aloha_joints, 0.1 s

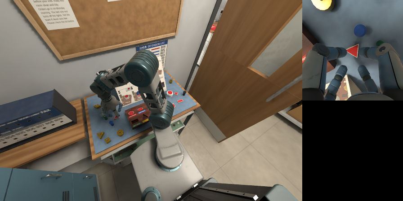R joints 12 -57 12 118 0 50 31, 455 200 74, 0 0 -100, 97 25 0, 43, tips 0 -31 157, 31 0 157, 0 31 157, -31 0 158. Torso joints 530. Base. Head -26 52. Camera 7 131 695, 55 -27 -79, -44 -90 0
[0.211, -0.998, 0.206, 2.062, -0.001, 0.879, 0.537, 0.27, 0.000, -0.031, 0.157, 0.031, 0.000, 0.157, 0.000, 0.031, 0.157, -0.031, 0.000, 0.158, 0.530, 0.000, 0.000, 0.000, -0.453, 0.911]

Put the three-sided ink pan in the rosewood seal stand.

[0.194, -0.988, 0.215, 2.053, -0.005, 0.870, 0.607, 0.26, 0.000, -0.031, 0.157, 0.032, 0.000, 0.157, 0.000, 0.031, 0.157, -0.032, 0.000, 0.158, 0.530, 0.000, 0.000, 0.000, -0.453, 0.911]
